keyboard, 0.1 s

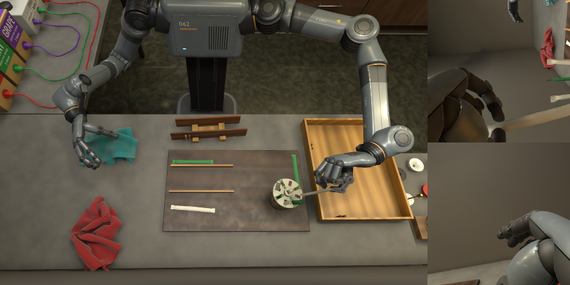R -334 757 321, 80 47 -37, -24 -32 -92, 96, tips 17 -13 122, 29 106 123, 6 107 125, -18 107 121. L 319 672 165, -38 45 -81, 91 34 -25, 1, tips 17 -33 108, 25 -56 109, 6 -44 69, -13 -42 61. Base. Camera 945, 2 91 41, 100 -2 0

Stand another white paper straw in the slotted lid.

L> a1 f3 w2 x1
